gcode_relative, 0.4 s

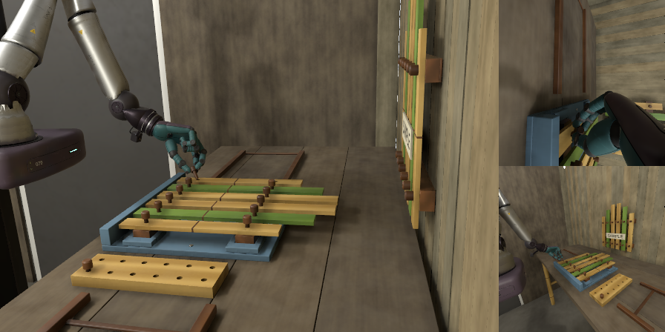R 404 208 68, 47 -47 -75, 75 66 6, 7, tips 16 36 125, 24 56 125, 6 60 125, -10 40 60, -21 40 54. Base. Camera 837 -834 362, -25 93 -26, 97 25 -5

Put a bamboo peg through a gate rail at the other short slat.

G91 G1 X-4.5 Y3.4 Z9.0 A1.3 B1.4 C-0.4 S0.0
M100 (ring) -0.3 1.3 -3.0
M100 (little) -0.5 0.5 -1.9
